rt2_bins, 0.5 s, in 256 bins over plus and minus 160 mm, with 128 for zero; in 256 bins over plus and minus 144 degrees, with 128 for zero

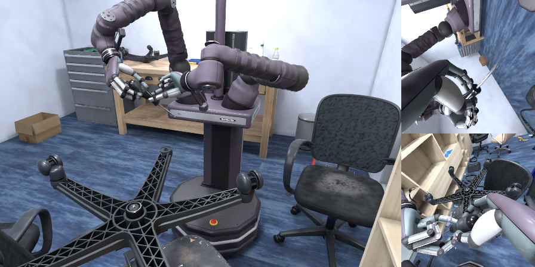R 597 -100 1132, -24 72 -65, 94 1 -34, 30, tips 24 20 139, 25 68 141, 5 63 141, -9 36 58, -23 35 52. L 587 -62 1107, 30 -88 -37, 95 31 3, 14, tips 15 -24 139, 25 -51 141, 6 -56 140, -9 -37 58, -23 -35 52. Camera 1365 404 1370, -86 -32 -41, -34 94 0

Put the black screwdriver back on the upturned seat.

0 128 129 128 128 128 128 113 122 116 128 127 138 127 129 142 127 128 125 137 129 125 135 128 128 128 128 128 128 255 128 128 128 128 128 128 128 128 128 128 128 128 128 128 128
